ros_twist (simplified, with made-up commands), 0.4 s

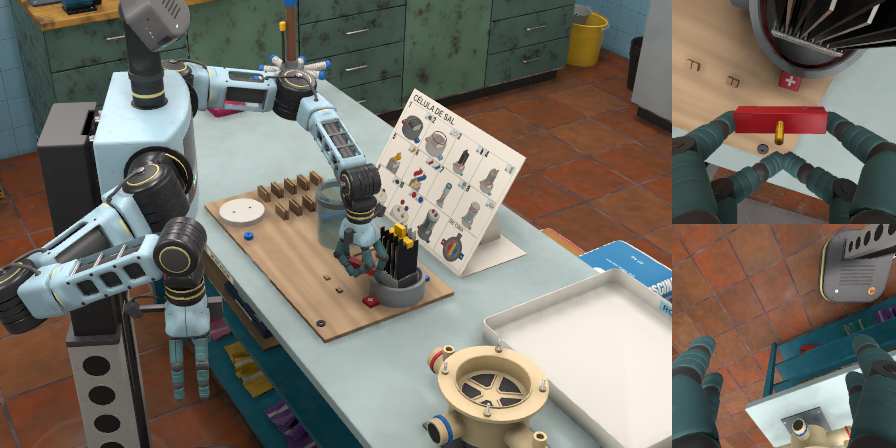R 132 -490 318, 0 0 -100, 0 100 0, 112, tips 19 -66 131, 19 66 131, -19 66 131, -19 -66 131. L 458 11 124, 0 0 -100, 74 -67 0, 65, tips 19 38 130, 19 -44 132, -19 -6 124, -19 4 124. Base. Camera 248 -1570 1248, 8 84 -53, 100 -10 0

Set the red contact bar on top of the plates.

right_twist: {linear: {x: 0.000, y: 0.000, z: 0.000}, angular: {x: 0.00, y: 0.00, z: 0.00}}
right_gripper: {position: 0.112}
right_thumb: {thumb_x: 0.000, thumb_y: 0.000, thumb_z: 0.000}
right_index: {index_x: 0.000, index_y: 0.000, index_z: 0.000}
right_middle: {middle_x: 0.000, middle_y: 0.000, middle_z: 0.000}
right_ring: {ring_x: 0.000, ring_y: 0.000, ring_z: 0.000}
left_twist: {linear: {x: 0.093, y: 0.059, z: 0.155}, angular: {x: 0.02, y: 0.00, z: -0.45}}
left_gripper: {position: 0.050}
left_thumb: {thumb_x: 0.000, thumb_y: 0.000, thumb_z: 0.000}
left_index: {index_x: 0.000, index_y: 0.000, index_z: 0.000}
left_middle: {middle_x: 0.000, middle_y: 0.000, middle_z: 0.000}
left_ring: {ring_x: 0.000, ring_y: 0.000, ring_z: 0.000}
cmd_vel: {linear: {x: 0.000, y: 0.000}, angular: {z: 0.000}}
